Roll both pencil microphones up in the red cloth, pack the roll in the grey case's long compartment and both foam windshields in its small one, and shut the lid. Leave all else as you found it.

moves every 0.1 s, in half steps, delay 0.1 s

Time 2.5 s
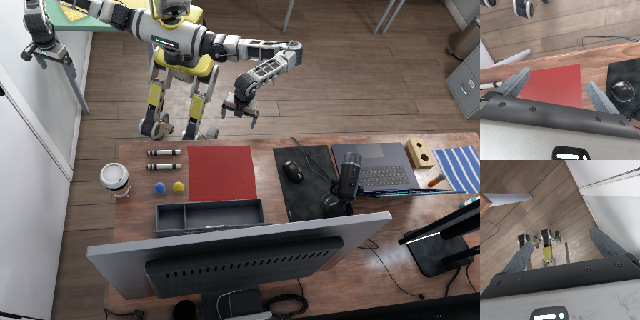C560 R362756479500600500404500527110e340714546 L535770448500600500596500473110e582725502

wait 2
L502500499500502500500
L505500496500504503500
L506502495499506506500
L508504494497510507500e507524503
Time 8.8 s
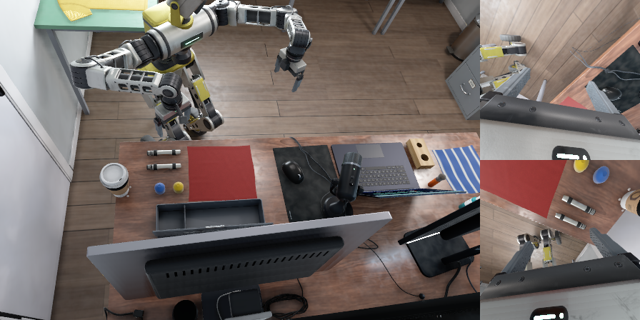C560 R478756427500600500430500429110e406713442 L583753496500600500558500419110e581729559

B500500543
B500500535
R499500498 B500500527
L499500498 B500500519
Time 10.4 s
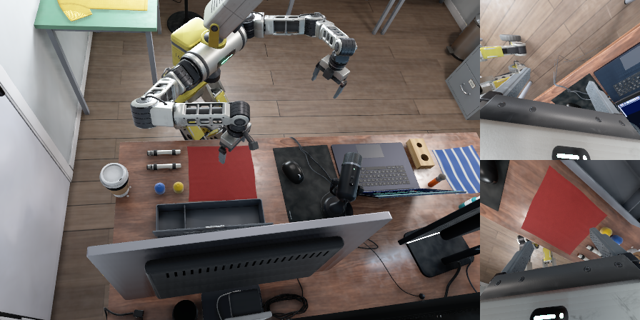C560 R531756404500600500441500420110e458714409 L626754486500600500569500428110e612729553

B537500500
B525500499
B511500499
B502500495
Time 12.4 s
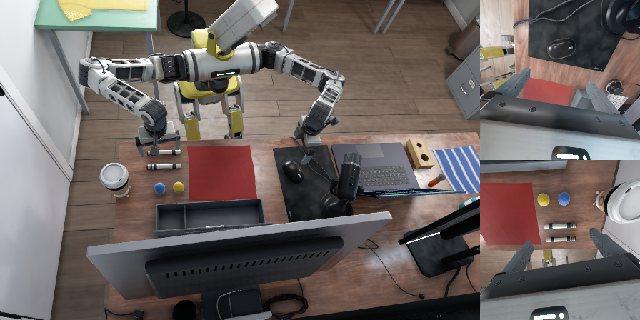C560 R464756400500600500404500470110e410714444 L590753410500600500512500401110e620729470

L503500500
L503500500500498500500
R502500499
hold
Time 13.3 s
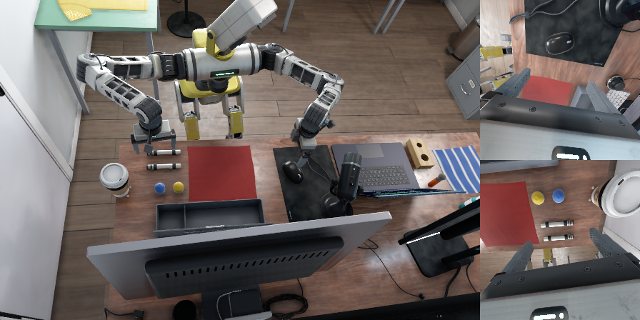C560 R462756402500600500403500475110e408714448 L587753409500600500510500401110e618729466

R501522512500532500500e490520497
R501524512500536500500
R501526512500536500500
R501524512500536500500
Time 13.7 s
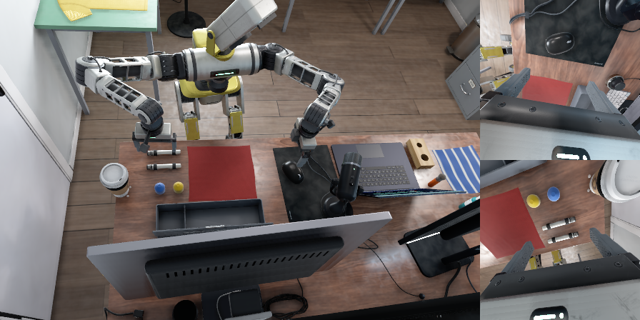C560 R462760404500600500400500497110e406717447 L587753408500600500510500401110e618728466

R501524512500536500500
R501526512500538500500
R502526513500538500500e490522500
R502524513500536500500e492520499
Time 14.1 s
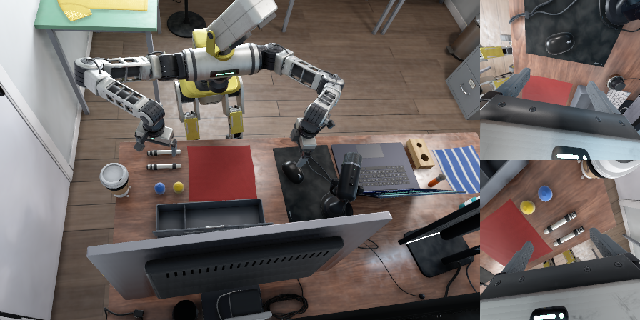C560 R463766406500600500403500525110e405719448 L587753408500600500510500401110e618728466

R501524512500536500500e492512503
R501524512500538500500e494508505
R501524512500538500500
R503524510500536500500
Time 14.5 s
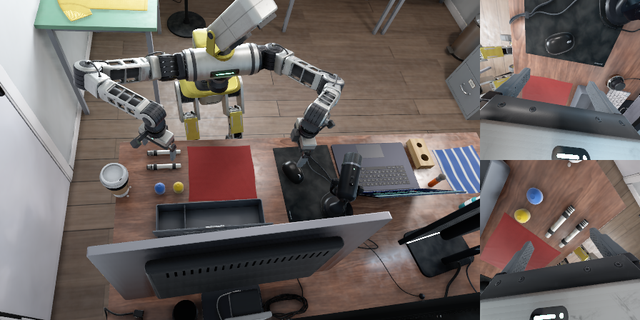C560 R463771409499600500414500550110e403723448 L587754409500600500510500401110e618729466

R502526513500536500500e492522499
R502526513499538498500e491522501
R501524512500538497500
R501524512500536500500
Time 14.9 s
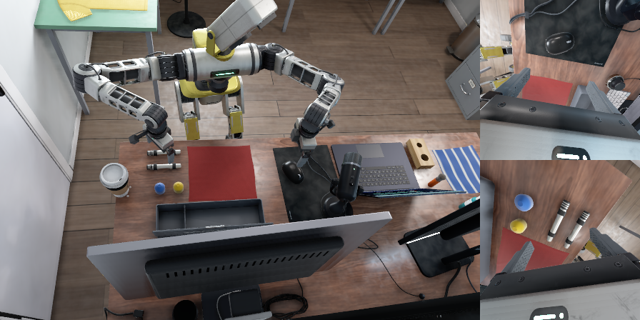C560 R463777412500600500431500572110e402726449 L587753408500600500510500401110e618729466

R501524512500536500500
R502524513500536500500e494518499
R501526512500538500500
R501526512500538500500
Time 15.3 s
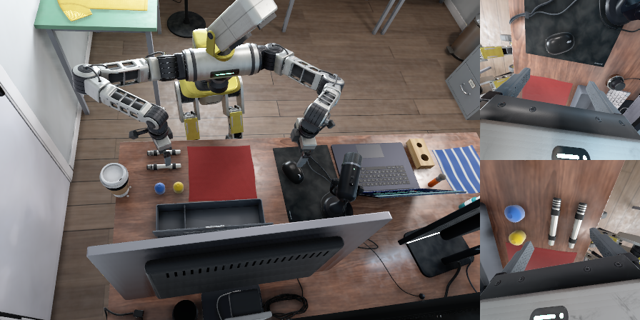C560 R464782414500600500453500588110e400729449 L587753409500600500510500401110e618728466

R501524512500536500500
R501520512500530500500
R501518509500524500500
R502512506502518499500
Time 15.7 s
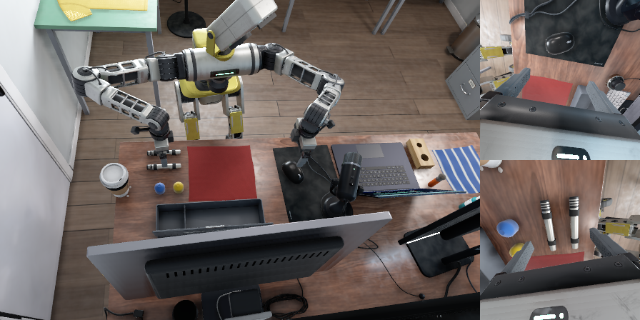C560 R464787417500600500478500598110e400731449 L587753408500600500510500401110e618728466

R501506502502510499500
R500502500500504500500
hold
hold
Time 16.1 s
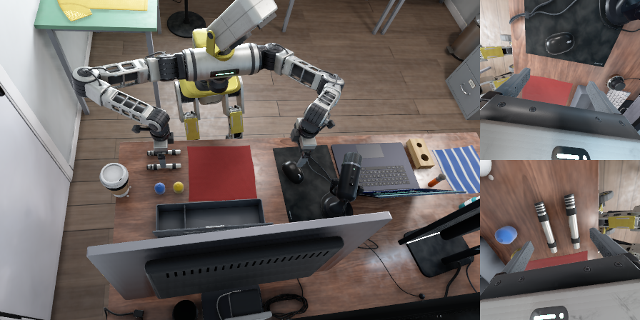C560 R464789417500600500487500599110e399732449 L587753408500600500510500401110e618728466

hold
hold
R498520501
R498542501
R498554501
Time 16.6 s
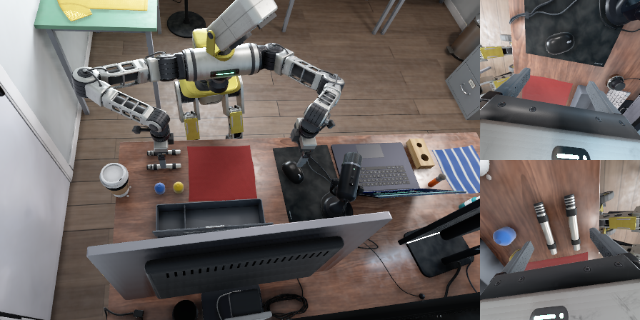C560 R464792417500600500487500599110e399732449 L587753409500600500510500401110e618728466

R498552501
R500544503e498524497
R500534503500500500460e496526498
R500520500500500500460
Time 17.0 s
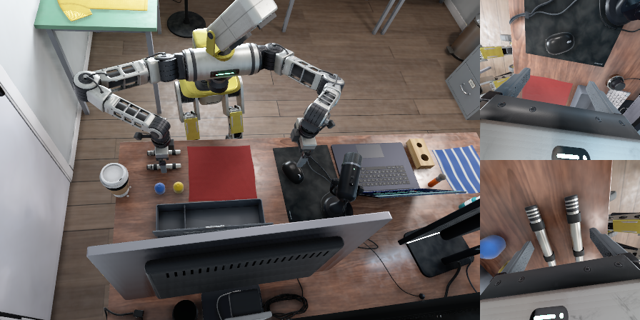C560 R464802418500600500487500599110e399736448 L587754409500600500510500401110e618729466

R500506497500500500460
R499500496500500500460
R500500497500500500460
R500500497499500498460
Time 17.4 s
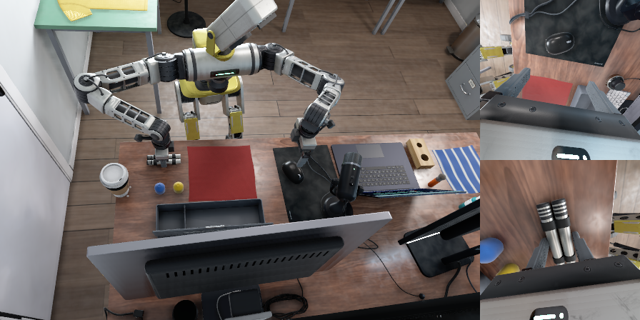C560 R464804417500600500487500599046e399738448 L587753408500600500510500401110e618728466

R500500500499500498460
R500500500500500500460
hold
hold
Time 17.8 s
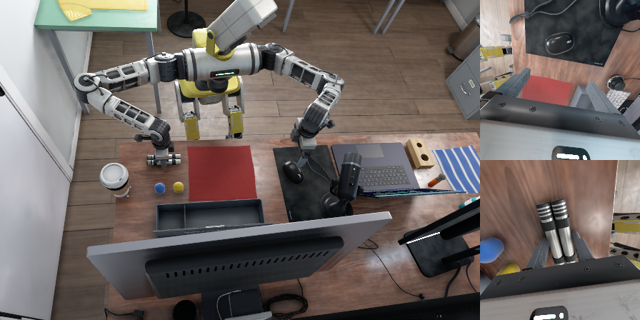C560 R464804417500600500487500599046e399738448 L587753408500600500510500401110e618728466

hold
R500476500 L500506500500500500460
R504452499 L501512502500500500460e506496508
R525440494 L502516503500500500460e508494511
R551442488 L501518502500500500460e507502507
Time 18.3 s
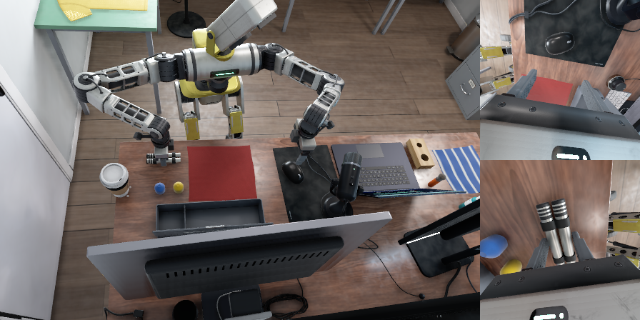C560 R464799417500600500487500599046e399737448 L587755409500600500510500401072e619728467

R577464484 L501524502500500500465e509502509
R593488482 L501528502e510502510
R599498480500502500500 L502528503e510500510
R599498480499502498500 L502532503e510508507
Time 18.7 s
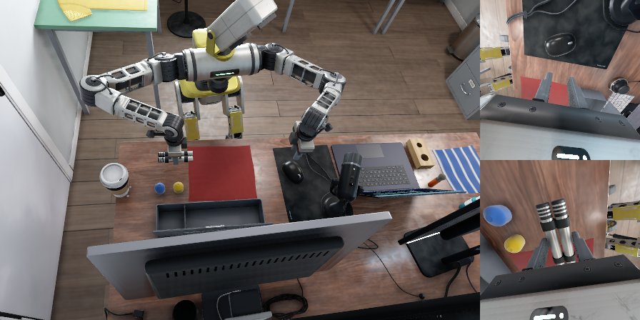C560 R479791414499600501487499599046e411728436 L588760409500600500510500401030e620728469

R599500480 L501532504e510512507
R599500480 L501532504e509514506
R601500479499502498500 L502530503e508516504
R599500480 L502528503e507514503
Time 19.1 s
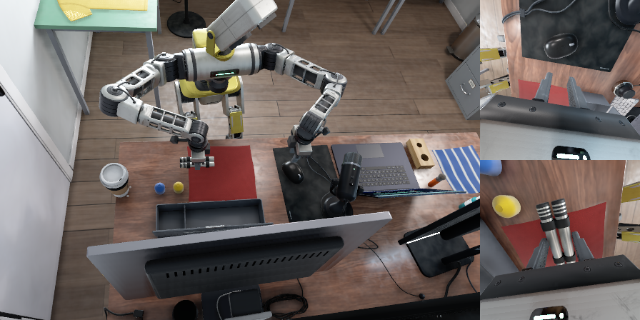C560 R500791410500600500488500599046e431723424 L588767410500600500510500401030e622730470

R596504480 L501524502e506508505
R589514483 L500522503
R556534489 L500518503
R521552495 L501514502
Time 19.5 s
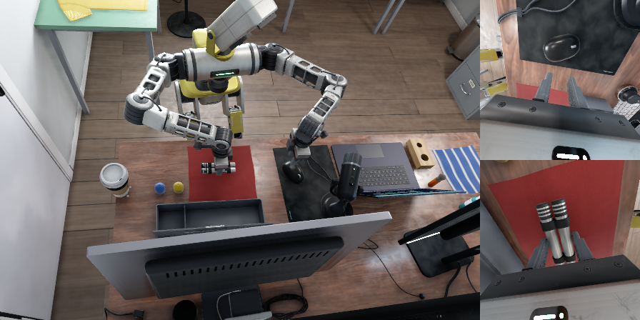C560 R521793406500600500489500599046e451723418 L588772410500600500510500401030e624733471

R502550496 L500510500
R499538498 L500508500
R500518500
R498506501
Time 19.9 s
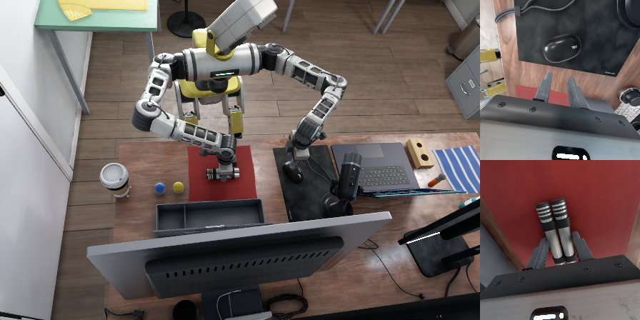C560 R524803405500600500489500599046e455728417 L588775411500600500510500401030e624734471

hold
hold
hold
R500498500500500500510
R500492500500500500508 L500504500
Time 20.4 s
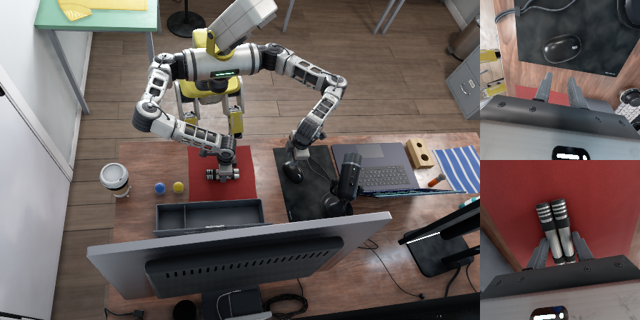C560 R524803405500600500489500599049e455729416 L588775411500600500510500401030e624734471

R500474500e501482504 L500528500
R496456495 L496552498
R482450481 L474560481
R462458461 L446554460
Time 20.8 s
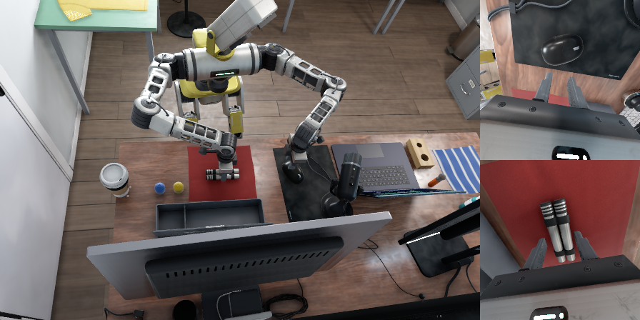C560 R523797404500600500488500599054e454726417 L588782410500600500510500401030e625737471

R445478444 L426540445
R436498435 L418526438
R433506430 L416520435e420506440
R433508430500502500476 L414520436e410500444
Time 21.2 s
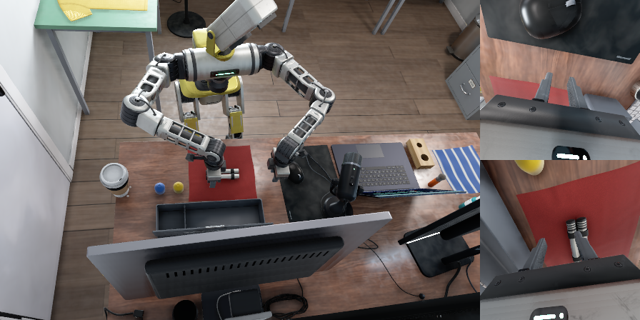C560 R511793392500600500489500599054e446726419 L571790398500600501510501401030e613741460

R438516434e475512503 L417524436
R448524444e484514499 L425526440
R472534464e496516495 L454538459
R491544484 L482552478
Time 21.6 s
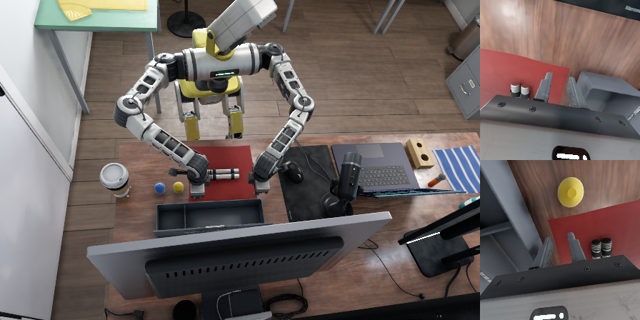C560 R499797379501600500490500599030e440729419 L555796386500600501510501401030e593741448

R501540494 L500548490498498501500
R500534500 L500538497
R500520500 L500522500
hold
